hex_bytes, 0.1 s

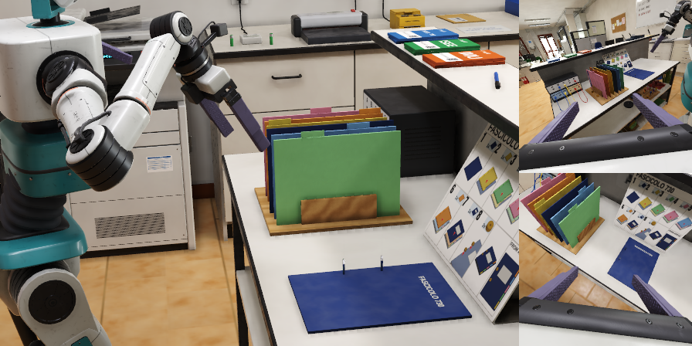R -50 473 1592, 46 85 25, 52 -3 -85, 128. L -406 452 2225, 86 32 -40, -43 3 -90, 128. Base. Camera 786, -1 33 95, 100 4 0

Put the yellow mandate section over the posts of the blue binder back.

7FA8057FA8008008000008027FC80A800800800000807800792
